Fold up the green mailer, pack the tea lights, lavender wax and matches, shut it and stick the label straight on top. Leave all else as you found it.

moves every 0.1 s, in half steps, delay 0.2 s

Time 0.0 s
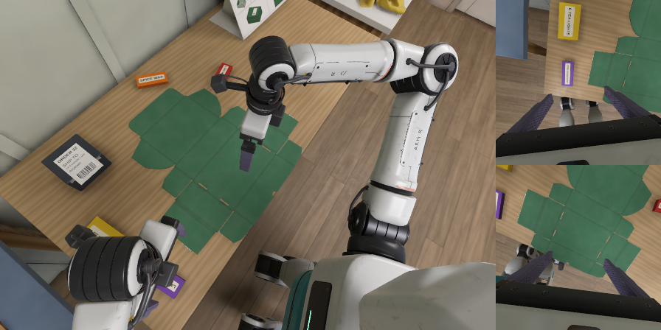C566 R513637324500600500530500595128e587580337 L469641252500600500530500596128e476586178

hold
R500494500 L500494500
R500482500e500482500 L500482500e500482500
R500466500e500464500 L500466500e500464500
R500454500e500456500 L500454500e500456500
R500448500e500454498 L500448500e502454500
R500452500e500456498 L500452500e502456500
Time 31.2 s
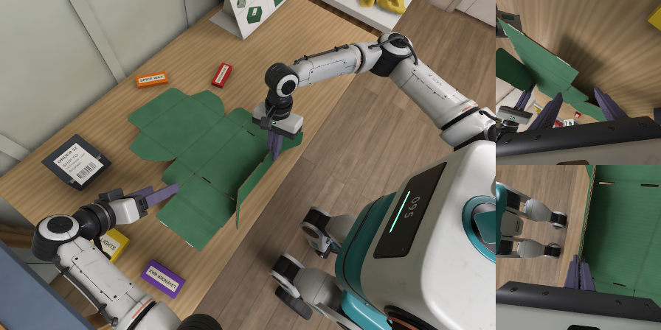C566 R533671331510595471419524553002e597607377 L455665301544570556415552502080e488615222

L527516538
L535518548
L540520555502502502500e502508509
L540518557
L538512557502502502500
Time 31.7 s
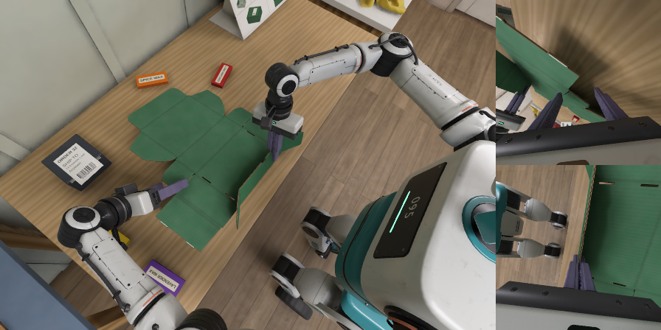C566 R533671332510595471419524553002e597607377 L461671308544571555415553500080e489620223

L534510552504504503500
L534506546505508505500
R493496496497498505500 L531504537509512508500
Re504490503 L524498523512518513500
L514494511513520515500
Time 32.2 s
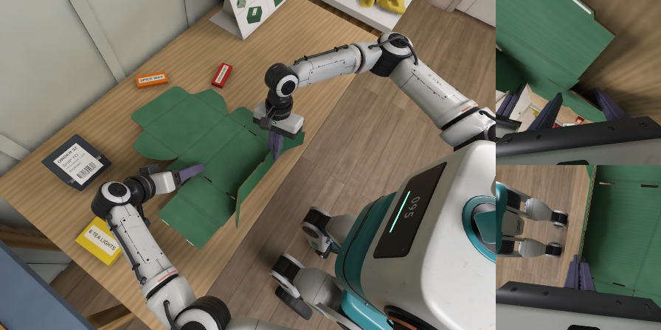C566 R534672332511595472420525554002e597607377 L470675322543571556413550504081e490621229

L508490502515522517500
L503490495516526520500
L502488492516526520500
L502488492516526520500
L504488493518526522500
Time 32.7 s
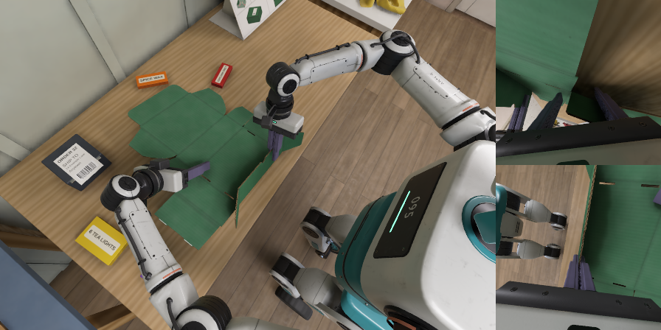C566 R533671332509595470419524554002e598605377 L473673325544570557410535527080e490622228

L504490493518526522500
L504488491516526522500
L506490491516528524500
L510490490518526522500
L510492490516522520460
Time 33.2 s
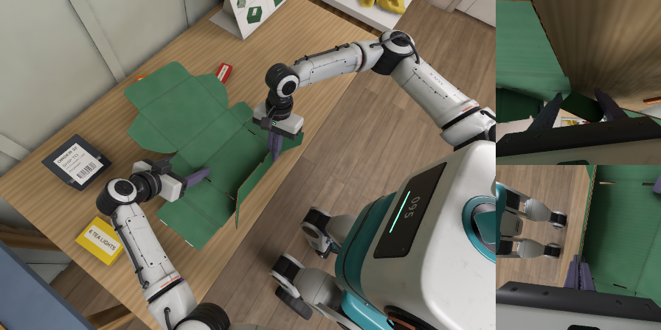C566 R533672332509595471419524553002e597605377 L474669323545568557415513551081e490623225

R496498499 L510496492511516515460e498498481
R496498499498502502500 L511498496508510510460e497496483
R496498501500502502500 L511502498503506505460
R496500497 L506502499500500500460
R500504498500496500500 L502502502500494498490
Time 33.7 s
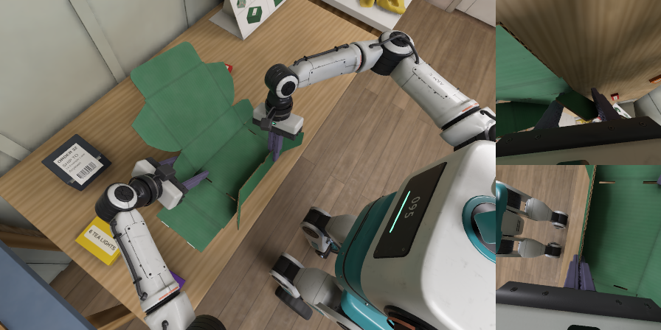C566 R533672332510595471419525553002e597605377 L476666321545567559424495564055e489623220

R505506495500492498500 L497500504501492496490
R503504495501494496500 L499500504499492494490
R500504498 L502502502499492494474
R496502499502500500500 L507502504499494496500
R498500498 L504502503498496498500
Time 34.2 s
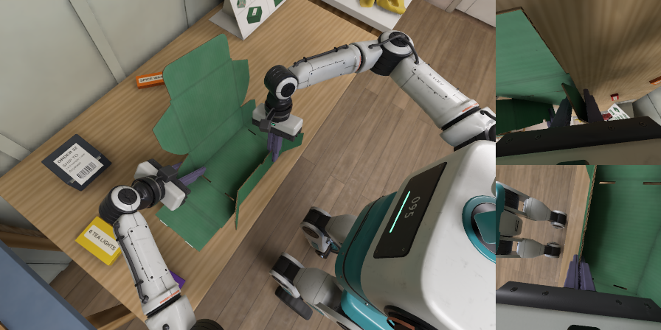C566 R533672331511596473419525553002e596605376 L476667321545566560421497561024e489623218

hold
hold
R500500500498500500500 L500500500
hold
hold
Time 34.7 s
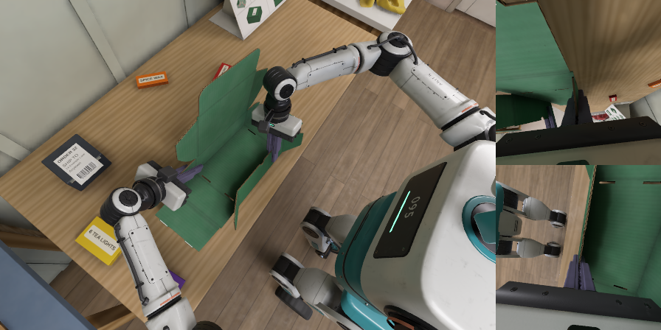C566 R533673331511596473420524554002e596605376 L477667321545566561419500559003e489624218

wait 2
R500498500500500502500 L504500503502500500500
R500496498502498502500 L505500503502498500500
hold
R496498497
hold
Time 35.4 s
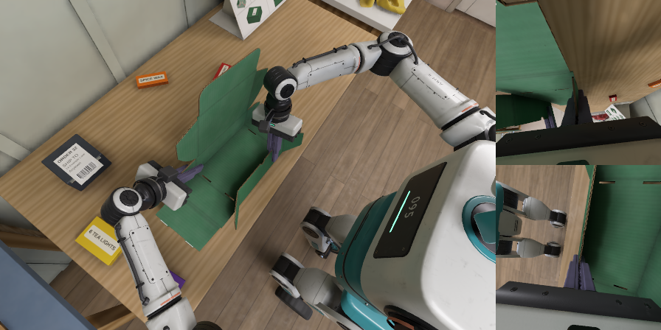C566 R533673331511596474420524554002e596605376 L477667321544566561419500559003e489624217

hold
R497502495502498500500 L502508500
R495504493506498501500 L500516498502500498500
R494510489510498502500 L499530496502500498500
R493514486512498502500 L497538493504500499500
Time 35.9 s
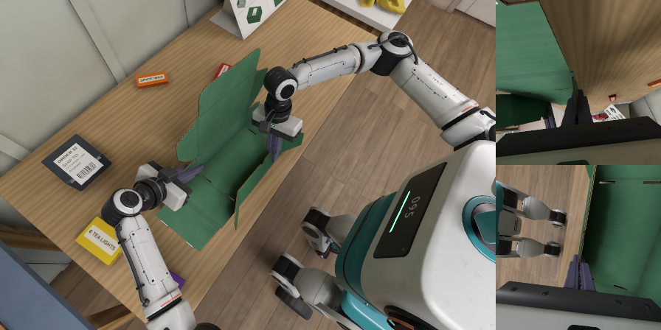C566 R533673331511596474420524555002e596605376 L477668321544565562419500559003e489624217

R491516486514498503500 L498544491502498498500
R491516486516498503500 L498544491502498498500
R491516486518498504500 L498546491502500500500
R491514486516498501500 L499544494500500500500
R490512488512498500500 L499538494
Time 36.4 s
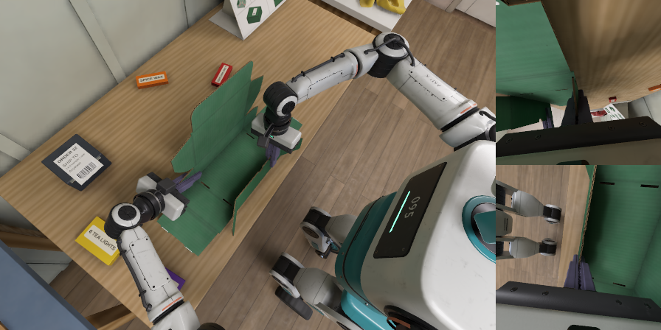C566 R532677328509598484420517557002e593605374 L475676318547559565419500558003e491630216

R491510492510496500532 L500530498493498505500
R495508495508496502500 L502522498491500506500
L502516500488500508500
R495506497
hold
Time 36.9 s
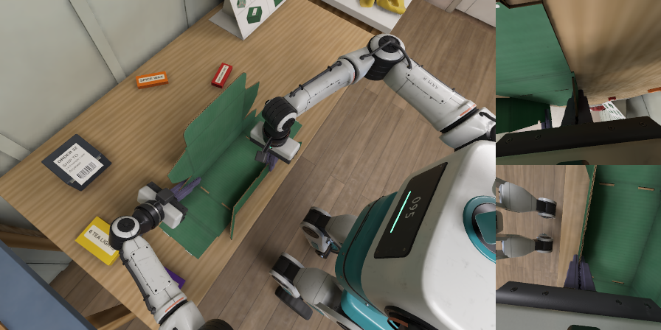C566 R532679326509599494420511559002e589604371 L474682316549553569419499558003e493635217

hold
R500498502
R504488503501500504500
R505472505501500506500
R511452508504500511500
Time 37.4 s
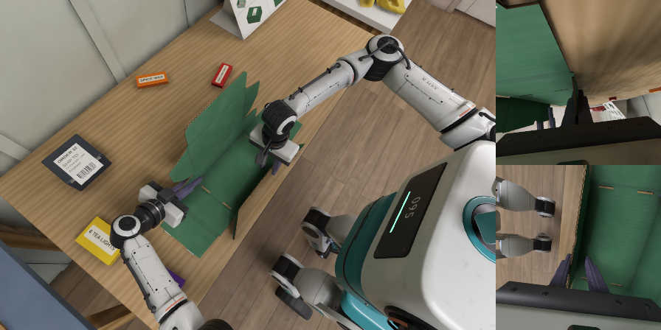C566 R531680326508600495419510558034e588604370 L475682317549553569419500558003e493635217

R516438511505500515500e536460524
R528440514503500515500e547458528
R540452516500500512500e557474532
R561472521496500507500e570494537
R581490524495500503500e586502540
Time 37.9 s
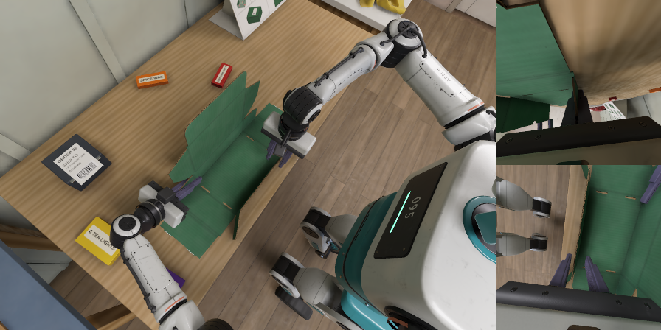C566 R535667328497600498419498558034e596596376 L475682317549553569419500558003e493635217

R593504525492500500500e600508539
R595510525490500498500
R578510520
R553506513496500497500
R525504507 L496516497
